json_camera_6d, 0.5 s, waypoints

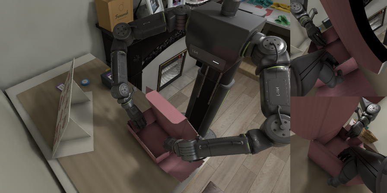R -30 129 932, 9 61 78, 66 55 -51, 68, tips 13 0 104, 18 80 105, 4 81 106, -11 80 102, -23 80 90. L 134 244 836, 18 59 79, 69 49 -53, 0, tips 14 -29 90, 17 -41 88, 5 -38 52, -9 -36 47, -18 -35 43. Base. Camera 824, 2 -68 -73
{"right": {"position": [-0.030, 0.129, 0.932], "rotation": [0.745, -0.566, 0.354, 0.661, 0.550, -0.511], "gripper": 0.068, "thumb": [0.013, 0.000, 0.104], "index": [0.018, 0.080, 0.105], "middle": [0.004, 0.081, 0.106], "ring": [-0.011, 0.080, 0.102], "little": [-0.023, 0.080, 0.090]}, "left": {"position": [0.134, 0.244, 0.836], "rotation": [0.699, -0.639, 0.320, 0.692, 0.492, -0.529], "gripper": 0.000, "thumb": [0.014, -0.029, 0.090], "index": [0.017, -0.041, 0.088], "middle": [0.005, -0.038, 0.052], "ring": [-0.009, -0.036, 0.047], "little": [-0.018, -0.035, 0.043]}, "base": [0.000, 0.000, 0.000]}

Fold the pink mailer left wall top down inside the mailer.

{"right": {"position": [-0.050, 0.139, 0.911], "rotation": [0.488, -0.590, 0.643, 0.866, 0.415, -0.277], "gripper": 0.068, "thumb": [0.013, -0.001, 0.104], "index": [0.018, 0.080, 0.105], "middle": [0.004, 0.080, 0.105], "ring": [-0.011, 0.080, 0.102], "little": [-0.023, 0.081, 0.090]}, "left": {"position": [0.137, 0.250, 0.843], "rotation": [0.699, -0.642, 0.316, 0.691, 0.491, -0.530], "gripper": 0.001, "thumb": [0.017, -0.047, 0.080], "index": [0.019, -0.027, 0.080], "middle": [0.005, -0.038, 0.052], "ring": [-0.009, -0.035, 0.047], "little": [-0.018, -0.035, 0.043]}, "base": [0.000, 0.000, 0.000]}
